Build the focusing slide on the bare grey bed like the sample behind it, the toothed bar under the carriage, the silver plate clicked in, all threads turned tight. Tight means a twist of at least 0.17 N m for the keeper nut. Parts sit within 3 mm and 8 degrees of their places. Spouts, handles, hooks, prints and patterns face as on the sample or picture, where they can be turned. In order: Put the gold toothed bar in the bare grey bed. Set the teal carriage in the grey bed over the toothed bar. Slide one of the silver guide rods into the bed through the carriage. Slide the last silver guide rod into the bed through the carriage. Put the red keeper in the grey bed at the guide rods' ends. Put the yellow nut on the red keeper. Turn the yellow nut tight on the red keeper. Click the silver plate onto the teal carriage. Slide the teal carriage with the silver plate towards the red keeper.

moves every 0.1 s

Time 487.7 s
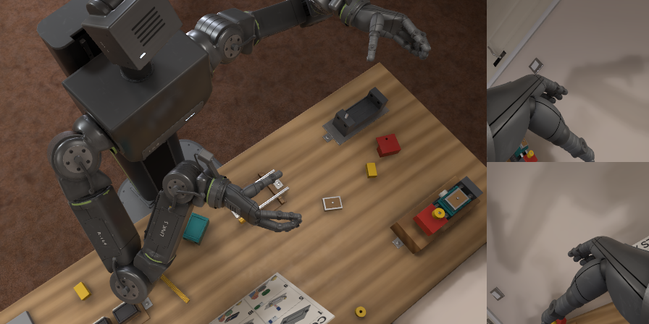C567 R520694315596505528529481406081t513490603i518589604m503590605r489590602l476588586e438753287 L570663374509502400401511491081t513510603i518411604m503411605r489410602l476412586e545727460

R498499500 L498499500
hold
Ri501500500r500491501l500498501
Rm501500500r500464495l502480506
Ri502500500m502500500r502446473l505455497
Rr502455456l506448474
Rr502478462l504466460
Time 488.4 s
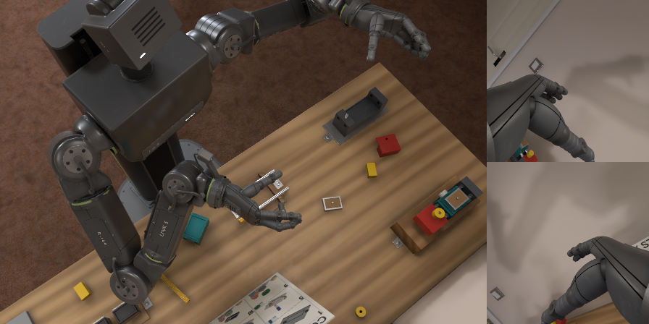C567 R519694315596505528529481406081t513490603i519589604m505590605r491537579l480544584e438753287 L570663374509502400401511491081t513510603i518411604m503411605r489410602l476412586e545727460

Rr501496480l502488467
Rl500499487
Rt500501500i500499500m500499500r500501496l500500496
R499499500497500502500r500501496l500501498
R499499500493500504500l500501498
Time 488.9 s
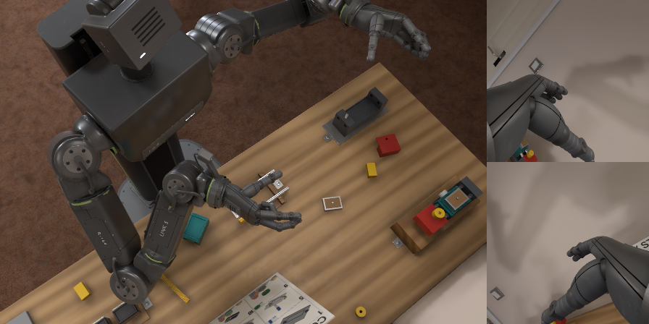C567 R519694315596506528529481406081t513490603i520588604m505589605r492534557l482532551e438752287 L570663374509502400401511491081t513510603i518411604m503411605r489410602l476412586e545727460

R500497506489498507500r500500499e493453465
R499497504488499509500e478408442
R498498499487501511500e471389441
R496499493487502513500e474402463
R497498495486501515500e484427482
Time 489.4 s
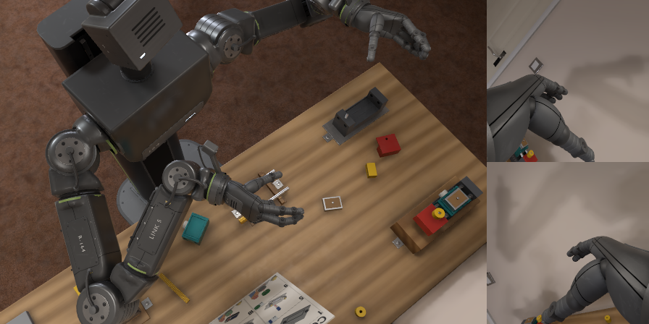C567 R520694316594524526533468411081t513491603i520588604m505589605r492534556l482533550e431720269 L570663374509502400401511491081t513510603i518411604m503411605r489410602l476412586e545727460

R498496498485499517500e490443492
R499496500485499517500e495452498
R499496501485498517500e494453500
R499497501485498517500e494454502
R499497501485497517500e494456505
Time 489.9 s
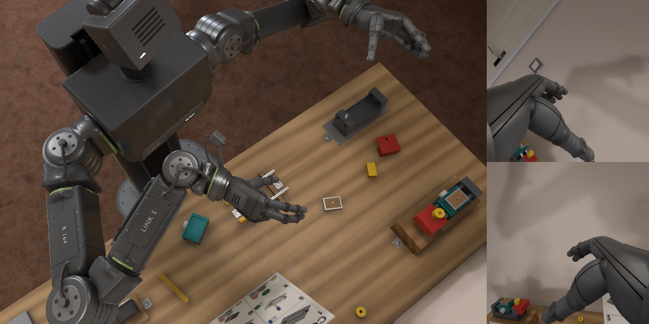C567 R520694315584551519543459420081t513491603i520588604m505589605r492534556l482533550e428697267 L570663374509502400401511491081t513510603i518411604m503411605r489410602l476412586e545727460

R499497501485497517500e494457507
R500497501485496517500e495459509
R500497501485495517500e494460510
R500497501485494516500e493463511
R500497500485493515500e492466512
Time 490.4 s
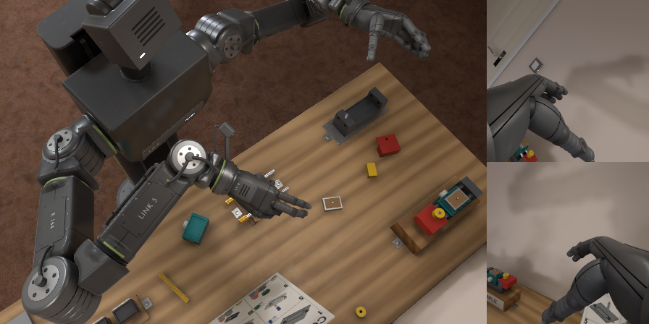C567 R520694315566574509559455433081t513491603i520588604m505589605r492534556l482533550e425679271 L570663374510502400401511491081t513510603i518411604m503411605r489410602l476412586e545727460

R499497500485491513500
R499498501485489511500
R499498501486486508500
R499499500487483505500
R499499500487482503500
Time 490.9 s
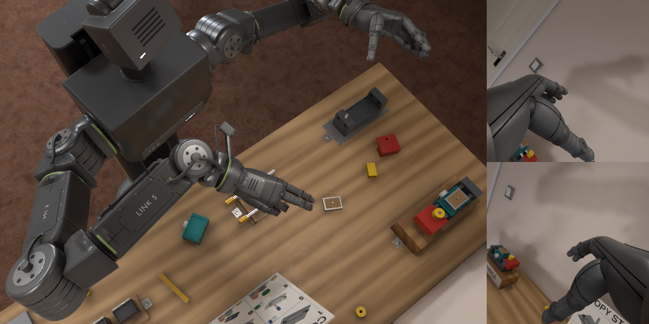C567 R520693315553585502577453456081t513491603i520588604m505589605r492534556l482533550e422673273 L570663374509502400401511491081t513510603i518411604m503411605r489410602l476412586e545727460

R498499500488482502500
R499499500488483504500
R499499500488484507500
R500499500487485510500
R500498501487486512500
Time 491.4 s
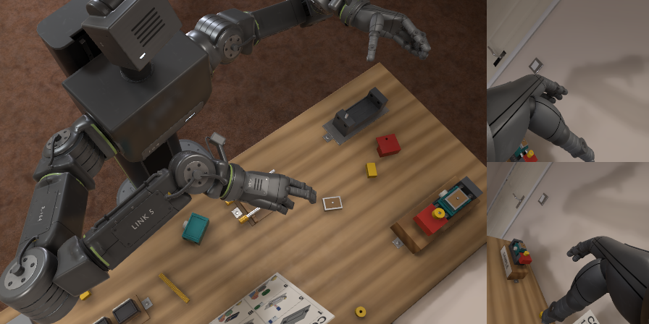C567 R520693315545589498588455486081t513491603i520588604m505589605r492534556l482533550e420674273 L570663374509502400401511491081t513510603i518411604m503411605r489410602l476412586e545727460

R500498502489489512500
R499499501492492510500
R499499501495495506500
hold
hold
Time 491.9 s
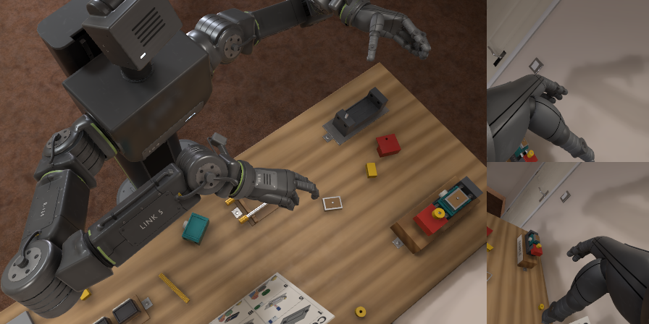C567 R520693315533594492594467502081t513491603i520588604m505589605r492534556l482533550e422671275 L570663374509502400401511491081t513510603i518411604m503411605r489410602l476412586e545727460

hold
R498500500500500500500
hold
B498499497
B488497484
B475495466
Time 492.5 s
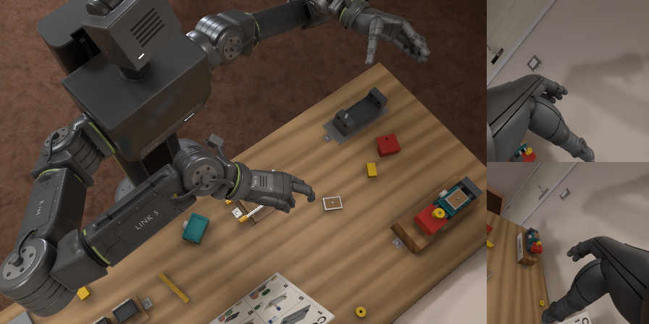C567 R516694314532594491595468499081t513491603i520588604m505589605r492534556l482533550e419671276 L569664371506502400401510494081t513510603i518411604m503411605r489410602l476412586e545727459

B464493452
B461492449
B466493457
B480496473
hold
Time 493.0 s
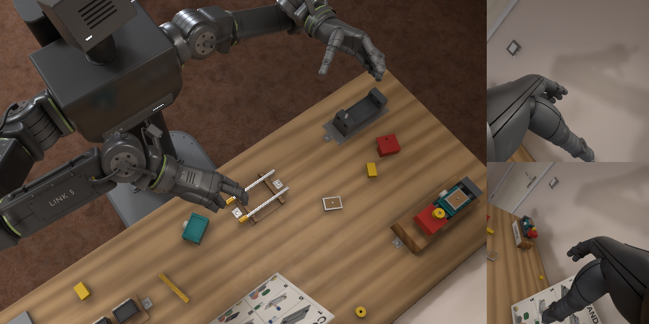C567 R488692314532594486593466486081t513491603i520588604m505589605r492534556l482533550e387671289 L547662363492501400401512508081t513510603i518411604m503411605r489410602l476412586e540727451

hold
hold
hold
hold
hold
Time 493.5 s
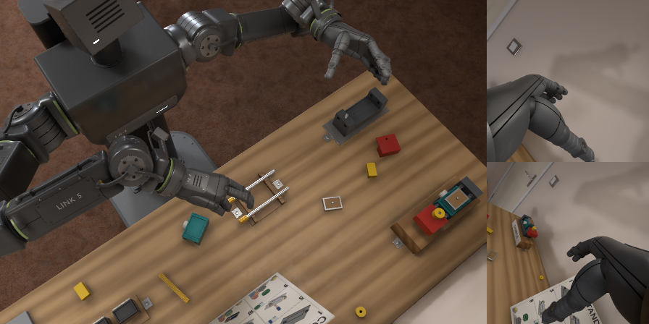C567 R490693313531594487593467486081t513491603i520588604m505589605r492534556l482533550e387671289 L550663362492502400401511508081t513510603i518411604m503411605r489410602l476412586e540727451

hold
hold
hold
hold
hold
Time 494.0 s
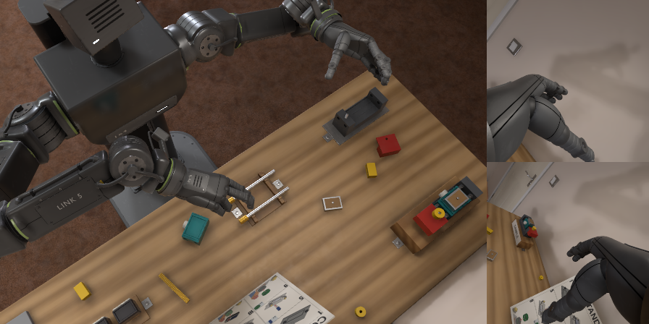C567 R491693313531594487593467486081t513491603i520588604m505589605r492534556l482533550e387671289 L550663362492502400401511508081t513510603i518411604m503411605r489410602l476412586e540727451

hold
hold
hold
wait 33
Li501500500r500509501l500502501
Lm501500500r500536496l502520506
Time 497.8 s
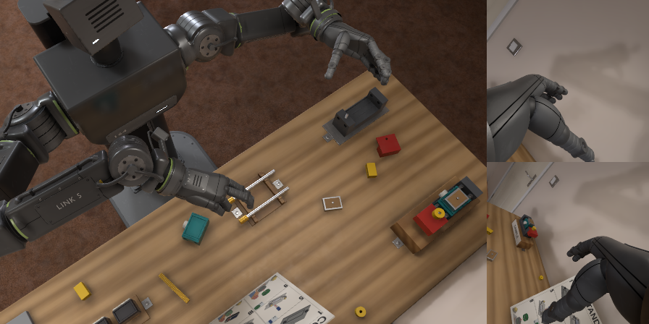C567 R491693313531594487593467486081t513491603i520588604m505589605r492534556l482533550e387671289 L550663362492502400401511508081t513510603i518411604m503411605r489412602l476413586e540727451

Li502500500m502500500r502554473l505545497
Lr502545457l506552474
Lr502522461l504534460
Ll502512467
Ll500501486
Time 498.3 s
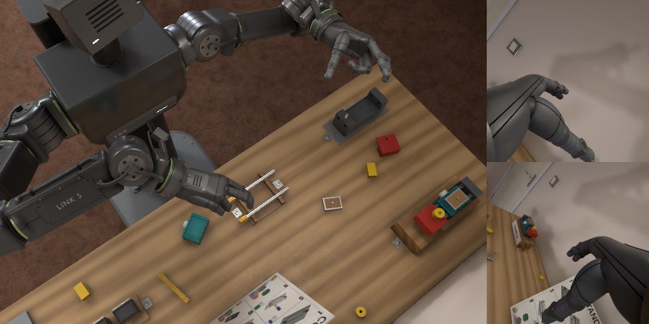C567 R491693313531594487593467486081t513491603i520588604m505589605r492534556l482533550e387671289 L550663362492502400401511508081t513511603i520411604m505411605r491467560l482468555e540727451

Lr500500498l501500498
Lr500500498l500500498e501502496
Ll500500499e504510485
Lr500500498l500500499e506516473
Ll500499499e507520464
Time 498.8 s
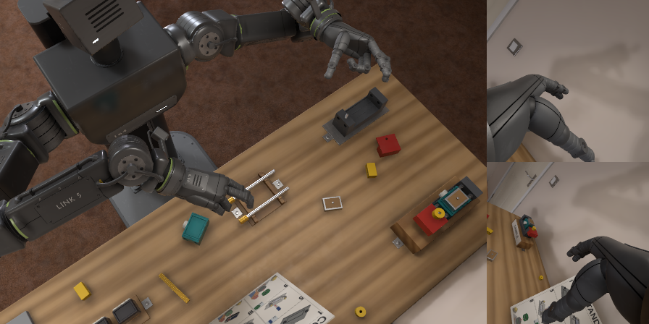C567 R490693313531594487593467486081t513491603i520588604m505589605r492534556l482533550e387671289 L550663363493502400401511508081t513511603i520411604m505411605r491467557l482468551e541729446

Le507520458
R495501499500499500500 L495498498501500499500t500497501i500506501m500503500r500499499e507513461
R483503496498495502500 L486491489503500494500t500491501i500512501m500509500e508488488
R469506493496491504500 L475484480506501490500t500489501i500514501m500512500e508456520
R459508491495488505500 L467481474508501486500t500489500i500512500m500512500e506435535
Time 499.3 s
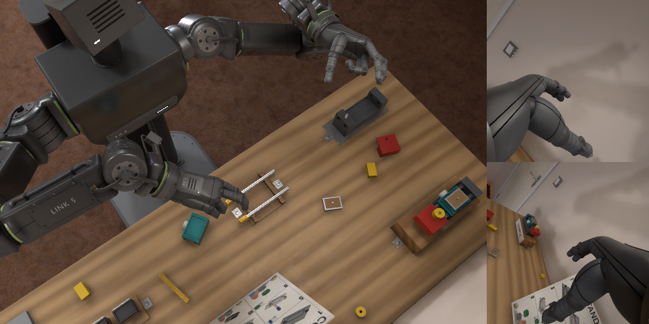C567 R486695312530594486595469491081t513491603i520588604m505589605r492534556l482533550e383673289 L547661359493505400402516508070t513503605i520422606m505418605r491466556l482467550e544728437

R455509490495486506500 L464482474509502486500t500489500i500511500m500512500e505435526
R452511487495485507500 L464483472509502485500t500488500i500511500m500512500e509450490
R448513485495483508500 L461483467510502484500t500486500i500511500m500512500
R443515483494482509500 L454483460511503481500t500488500i500510500m500512500
R439515483494481509500 L448485457512505480500t500490500i500506500m500505500e505448454
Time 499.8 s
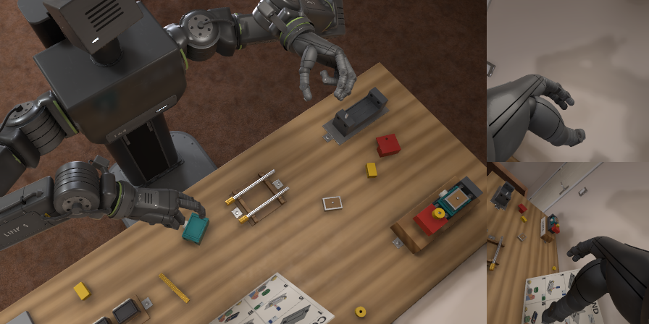C567 R465700306524596484596479516081t513491603i520588604m505589605r492534556l482533550e363683289 L531654345493521403408537515035t513485605i520439606m505436605r491466556l482467550e549707430

R437515484494480509500 L446486458513505479500t500497500i500504500m500505500e498438470
R436514486495480510500 L447489461512506480500t500497500m500503500e492439474
R441513487495481509500 L449492461512507481500t500494499i500504499m500505499e488445469
R451512487496483509500 L450495458512508481500t500499500i500500499m500501500e484448468
R464508490497487507500 L451499457513509482500t500499500i500499500m500501500e479449470
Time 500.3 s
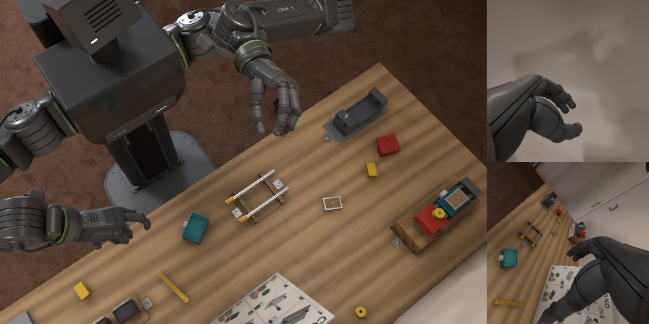C567 R438706299517597482589493544081t513491603i520588604m505589605r492534556l482533550e344694296 L508651327494541409425559531022t513478604i520444605m505443605r491466556l482467550e546682415

R480504494 L451505458513509482500e476451473
R491501499 L452512460513510483500e473454477
L454521463512510483500e472459480
L458530465512511483500e475470477
L462539469512512484500e482484472
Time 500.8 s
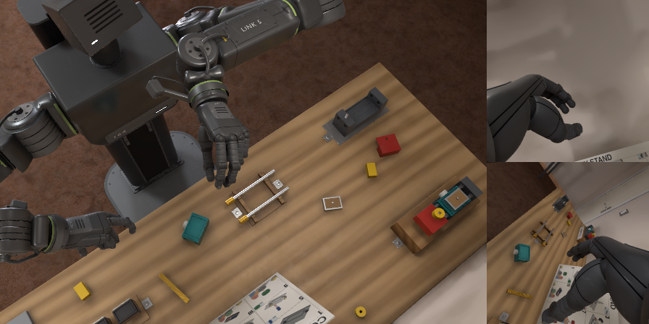C567 R433707298514597482587497550081t513491603i520588604m505589605r492534556l482533550e341695297 L487658309497559420449568552024t513479604i520442605m505443605r491466556l482467550e534662405

L466545471513513485500e488496468
R501500501 L470551475513514486500e492504468
L474554478513514486500e495511468
L477556482513514486500e498516469
L480558484513515487500e499517472
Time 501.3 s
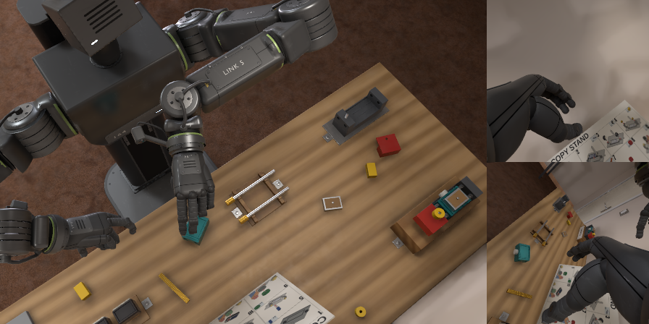C567 R433707298514597482587497550081t513491603i520588604m505589605r492534556l482533550e341695297 L474680298498574433477565573024t513479604i520442605m505443605r491466556l482467550e530663391

L483560486514515488500
L485560488514516488500
L487561490513516489500
L488561491513516489500e497517478
L489562491513516490500e494515478
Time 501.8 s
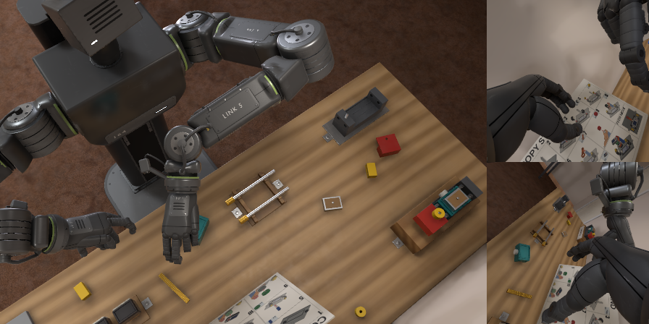C567 R433707298514597482587497550081t513491603i520588604m505589605r492534556l482533550e341695297 L467708292500587450507549587024t513479604i520442605m505443605r491466556l482467550e529671380

L490562491514517490500e492514478
L490563492514517491500e491516477
L490562492514517492500e489516476
L491562492513517493500e486515475
L491562492513518494500e481513473
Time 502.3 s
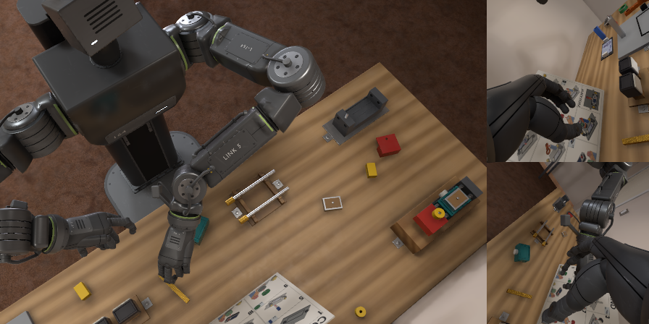C567 R433707298514597482587497550081t513491603i520588604m505589605r492534556l482533550e341695297 L463737288502595470536527589024t513479604i520442605m505443605r491466556l482467550e524677369

L491562492513518494500e479515472
L491562492514518495500e480526471
L491562492514518496500e486542473
L492559493513517497500e491554477
L494550495510514498500
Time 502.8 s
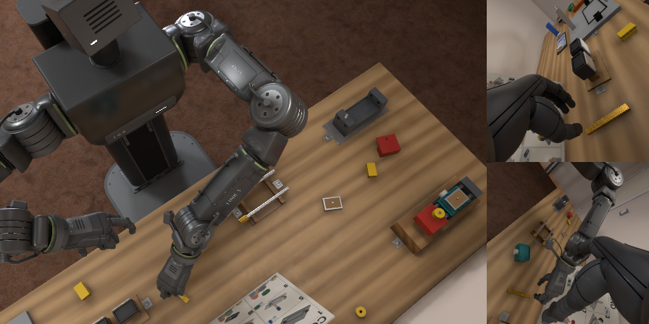C567 R433707298514597482587497550081t513491603i520588604m505589605r492534556l482533550e341695297 L459765285504599490560505579024t513479604i520442605m505443605r491466556l482467550e517691358

L496538499506510498500
L498521501503506499500
hold
hold
hold
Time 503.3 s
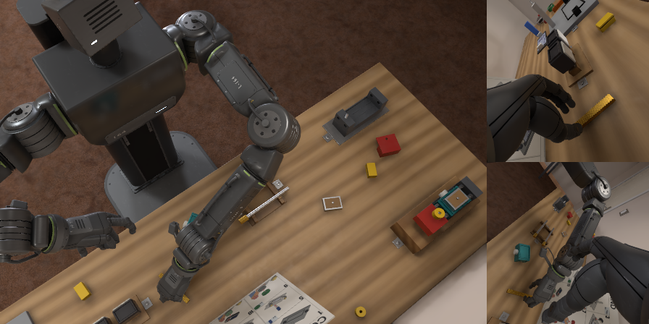C567 R433707298514597482587497550081t513491603i520588604m505589605r492534556l482533550e341695297 L458775284505600496568500574024t513479604i520442605m505443605r491466556l482467550e515701355

hold
hold
R500499502
R500499503 L501498502
hold
hold
R501499502
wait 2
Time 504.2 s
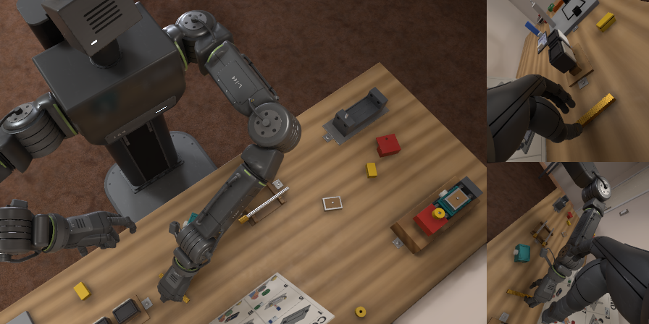C567 R433707298514597482587497550081t513491603i520588604m505589605r492534556l482533550e341695297 L458774284505600496568500574024t513479604i520442605m505443605r491466556l482467550e516700355

hold
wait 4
L495508502499499500500
L491516501e494514495
Re501499500 L490522501499498500500e494521495
L493522501t500497500i500503500m500503500e495521495
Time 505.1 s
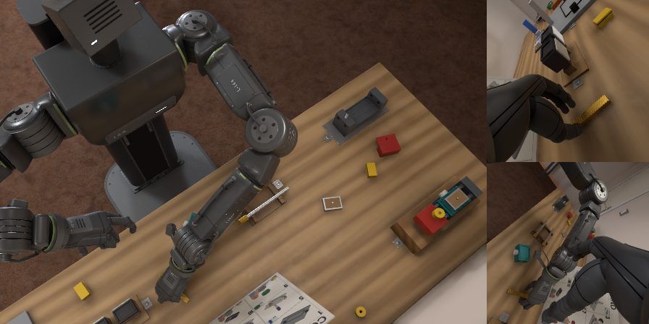C567 R433707298514597482587497550081t513491603i520588604m505589605r492534556l482533550e341695297 L455780284505600495567500575024t513479604i520442605m505443605r491466556l482467550e514704354

L496518501t500495500i500505500m500505500e496518497
L499514502i500505500m500505500e497513498
Lt500496500i500506500m500505500
Lt500496500i500506500m500505500
L500500501t500495500i500506500m500505500
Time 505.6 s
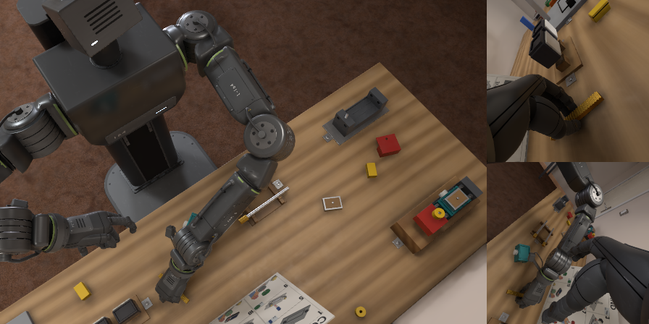C567 R433707298514597482587497550081t513491603i520588604m505589605r492534556l482533550e341695297 L455785284505600495566500575011t513473605i520450606m505450605r491466556l482467550e513709353

Lt500501500i500506500m500505500
Lt500498499i500502499m500501499
Lt501492497i499503498m500503498r500500499
Lt501484495i499505497m500504497r500500497l500500498
Lt502483494i499507497m500506497l501500498
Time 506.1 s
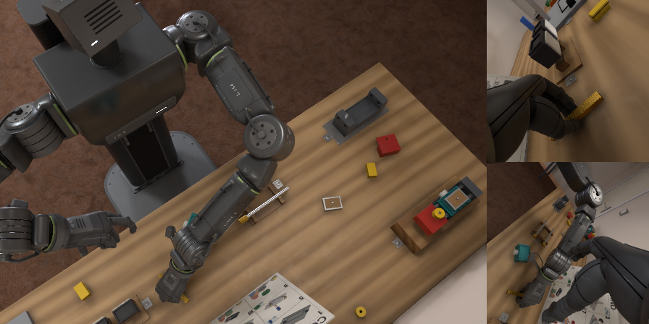C567 R433707298514597482587497550081t513491603i520588604m505589605r492534556l482533550e341695297 L455785284505600495566500575008t513472604i520452605m505452605r491466554l482467549e513709353

Lt501484495
Lt501485495r500500498l501499498
Li498507498m499507497r500500498
Lr500500498l500500498
hold
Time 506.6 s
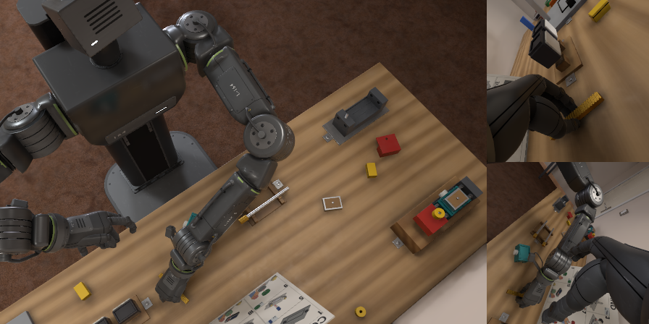C567 R433707298514597482587497550081t513491603i520588604m505589605r492534556l482533550e341695297 L455785284505600495566500575007t513472604i520452605m505451605r492466551l482466546e513709353

Lr500500498l500500498
hold
hold
Lt502485495r500499498l500499498
hold
hold
hold
Lr500499499
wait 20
L504490504499498500500
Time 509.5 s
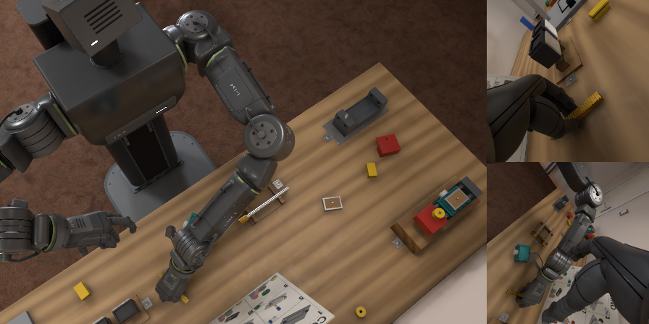C567 R433707298514597482587497550081t513491603i520588604m505589605r492534556l482533550e341695297 L455785284505600495566500575007t513472604i520452605m505451605r492465547l482465543e513709353

R501501502500499500500 L510480507498495500500
R508512507500496500500 L523475514495490500500
R517525513499491500500 L534476521492486500500
R527540518499487499500 L543480526490483501500
R533548521499484499500 L548484527489483502500
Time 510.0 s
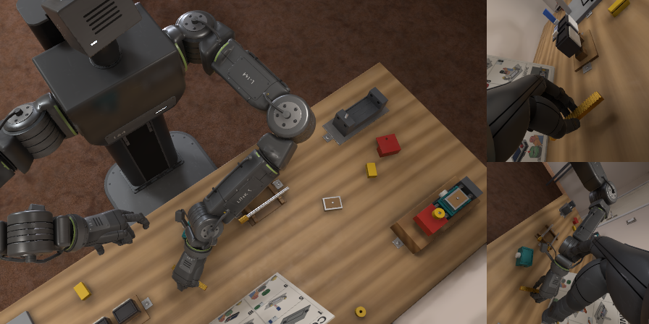C567 R440717302516597483581497559081t513491603i520588604m505589605r492534556l482533550e344696295 L467775291506599486552509585007t513471604i520452606m505451605r492465547l482465543e525704362

R534553522499483499500 L550487528490482502500
R534555523498482499500e533508481 L551488528491481502500
R533555523498482499500 L551488529492481502500
R533555523497482498500 L552489530494481502500
R533556523497482498500 L553490530495481501500e523504551
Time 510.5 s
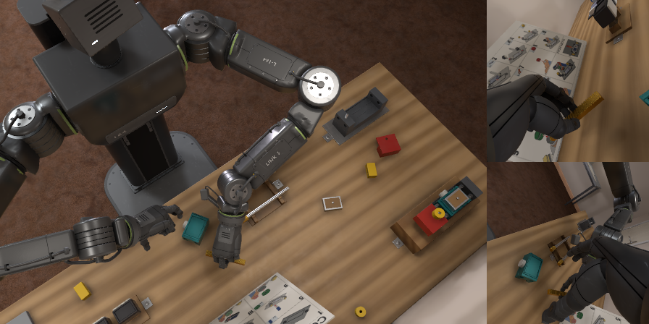C567 R455741311522597486562498579081t513491603i520588604m505589605r492534556l482533550e359700286 L490770302508597475525522594007t513471604i520452606m505451605r492465547l482465543e542711385

R533557522497482498500 L554490530496480501500e518502549
R532557521497482498500 L553490529495480502500e514503549
R530556520497483498500 L551491528494481502500e512505551
R523551516497486498500 L544493525494484502500e508504545
R515542511497490498500 L535494520495488502500e504504535
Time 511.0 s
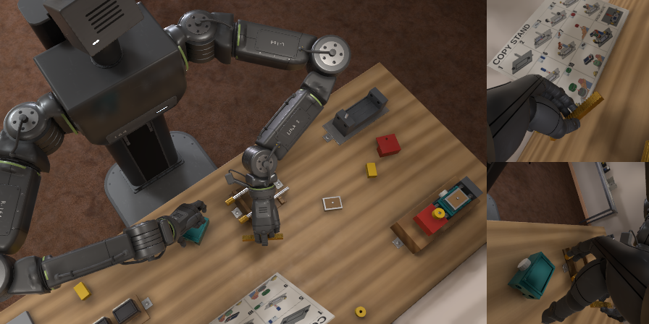C567 R468766319527596488540500592081t513491603i520588604m505589605r492534556l482533550e378711281 L513766314513594470497531595007t513471604i520452606m505451605r492465547l482465543e549713408

R507526505498494498500 L520496512497493501500e502500520
hold
hold
R499500500
hold
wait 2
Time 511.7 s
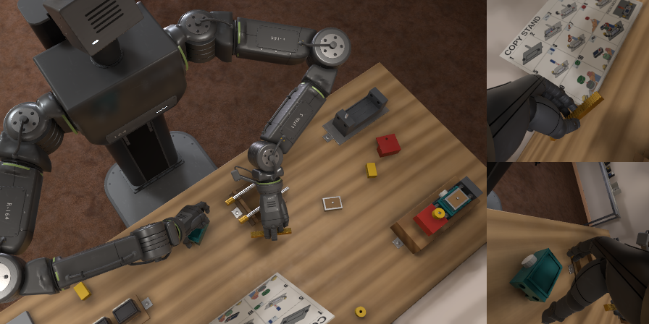C567 R470771320529595488537501593081t513491603i520588604m505589605r492534556l482533550e382714281 L516766316513594469493532594007t513471604i520452606m505451605r492465547l482465543e549713413

hold
R498499500 L498500500
hold
hold
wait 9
R496506506
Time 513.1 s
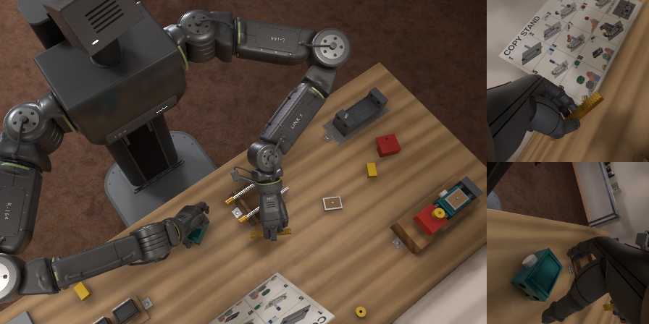C567 R469770320529595488537501593081t513491603i520588604m505589605r492534556l482533550e381714281 L516766316513594469493532594007t513471604i520452606m505451605r492465547l482465543e549713413

R493513510t500507501i500495501m500497500
R493519510t500509501i500492501m500495500
R495520506t500508501i500492501m500495500
R498517503t500506500i500494500m500495500
R499513501t500506500i500495500m500495500
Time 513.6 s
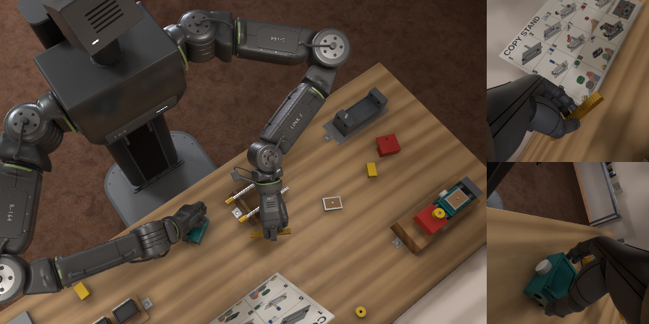C567 R467778322529595488537501593069t512499604i520579605m505583605r492534556l482533550e381718282 L516766316513594469493532594007t513471604i520452606m505451605r492465547l482465543e549713413

R500508501t500502500i500495500m500495500
Ri500500501m500495500
R499502501m500495500
Rt501508501i500497500m500499500
Rt501518501i500491500m500495500r500500498l501500498
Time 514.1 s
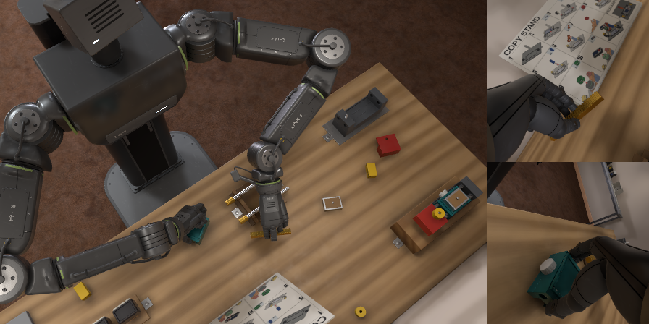C567 R467780322529595488537501593067t512499604i520579606m505579605r492534556l482533550e381719282 L516766316513594469493532594007t513471604i520452606m505451605r492465547l482465543e549713413

Rt501526499i499488500m500491500
Rt502527498i499487500m500489499r500500497
R500497500i499486500m500488499l501500498 L499496501
R500487497501503500500r500500498 L499483501
R501476490501506499500r500500498l500500498e494487499 L499468501
R504468476501512499500t501525498r500500498l500500498e489483499 L499459501
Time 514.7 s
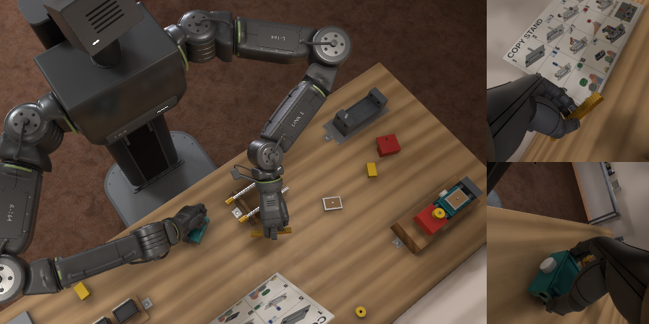C567 R468776321528595488539500592065t513502604i520579605m505579605r492534552l483533547e380717282 L516761316513594469493532594007t513471604i520452606m505451605r492465547l482465543e550711413

R506466461501518498500e484483500 L499460501
R508467449502521497500t500525498r500500498l500500498e483485501 L499473501
R509471444502522497500
R510473442502522497500 L499496500
R510476444501522497500r500501498l500501499
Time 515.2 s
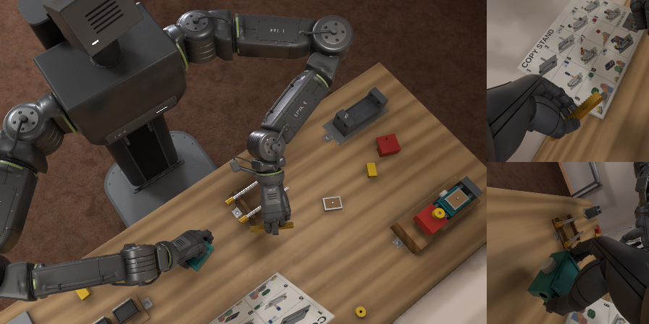C567 R471763300527595482565496576065t512502604i520579605m505579605r492533550l482533545e373711282 L516751316513594469493532594007t513471604i520452606m505451605r492465547l482465543e550705414

R508479451501519497500
R506484461500515497500
R503490477500509498500
R501495490
Rr499501499l500501499
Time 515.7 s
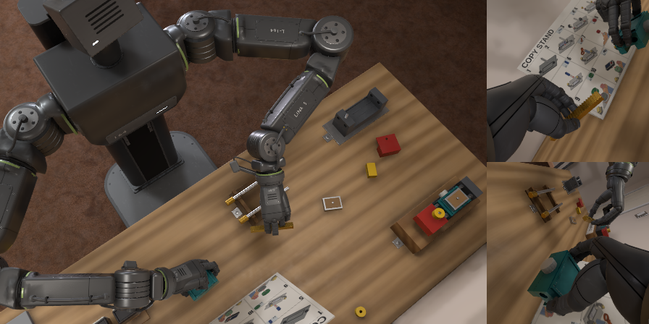C567 R474757284526594478579493561065t512502604i520578605m505579605r492534548l482534544e372710282 L516751315513594469493532594007t513471604i520452606m505451605r492465547l482465543e550705414

hold
hold
Lt502486496i499508497r500499500
B500501501
B501505508
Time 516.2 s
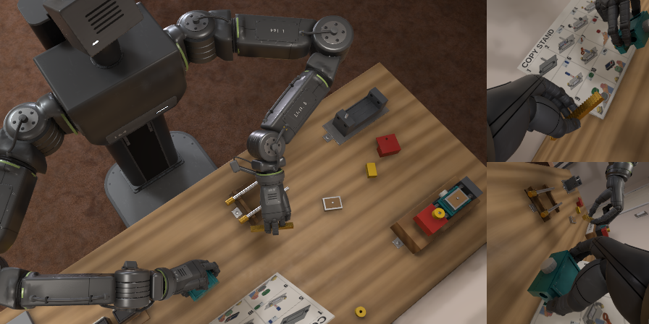C567 R474757284526594478579493561065t512502604i520578605m505579605r491535547l482535543e372710282 L516751316514594469493532594007t513472605i521452605m505452605r492464547l482465543e550705414

B502514520
B504525536
B505534549
B506542560
L501499503 B506547568
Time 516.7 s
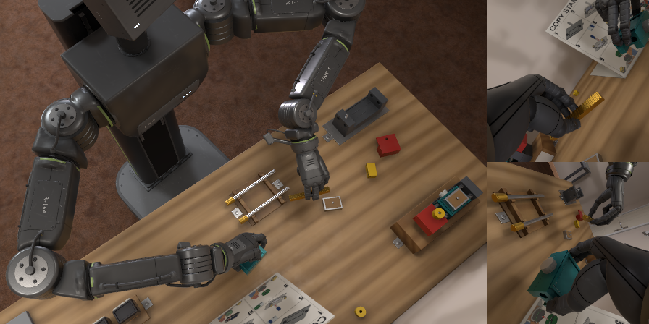C567 R507757302529594483567493574065t512502604i520578605m505579605r491535547l482535543e402709283 L544751341518594472478532592007t513472605i521452605m505452605r492464547l482465543e559705439

B506551573
B505551575
B505550573
B505546568
B505541559
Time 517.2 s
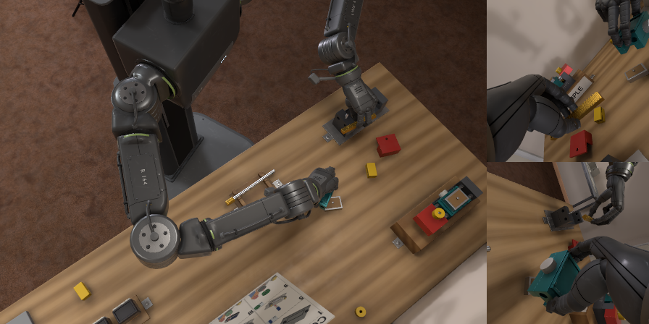C567 R552757343533594490546493589065t512502604i520578605m505579605r491535547l482535543e455709297 L577751390525594477455532583007t513472605i521452605m505452605r492464547l482465543e567705489

B505533548
B504523534
B502513519
hold
hold
